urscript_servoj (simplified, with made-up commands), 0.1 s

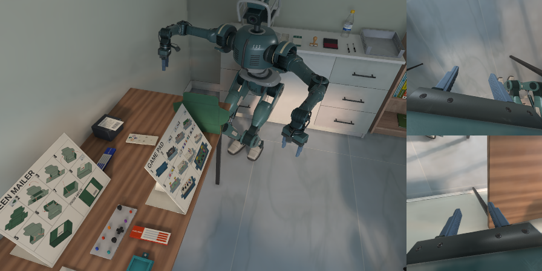R joints 90 82 -74 108 91 -96 -94, 414 -418 142, 17 1 -98, 85 51 15, 60. L joints 91 60 -88 56 88 -93 -13, 519 528 71, -1 1 -100, -17 -99 -1, 70. Torso joints 264. Base. Camera 1509 812 1048, -56 -47 -68, -63 77 -1
right: servoj([1.5723, 1.4320, -1.2862, 1.8923, 1.5908, -1.6822, -1.6450])
right: rq_move(115)
left: servoj([1.5946, 1.0446, -1.5354, 0.9802, 1.5431, -1.6289, -0.2344])
left: rq_move(93)
set_torso([0.264])
set_base([0.000, 0.000, 0.0000])

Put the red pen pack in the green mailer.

set_base([0.006, 0.033, -0.0381])
